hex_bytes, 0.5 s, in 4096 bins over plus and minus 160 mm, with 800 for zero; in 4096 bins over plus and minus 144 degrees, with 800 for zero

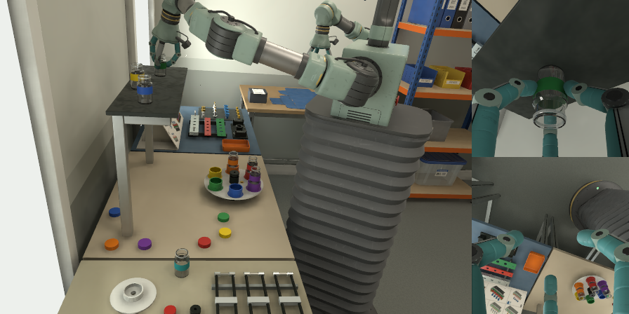R 392 317 1622, 0 100 0, -4 0 -100, 73, tips 0 -44 146, 39 22 146, -38 22 146. L -241 261 1226, -26 94 22, -13 20 -97, 35, tips 0 26 146, 22 -13 146, -21 -12 146. Base. Camera 1539, 3 44 90, 100 -7 0

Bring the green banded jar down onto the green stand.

8048027FF8008008007C4800800800800800800800800800BFA82962980E816835DC58008108048117F580C7E67F080E800800800
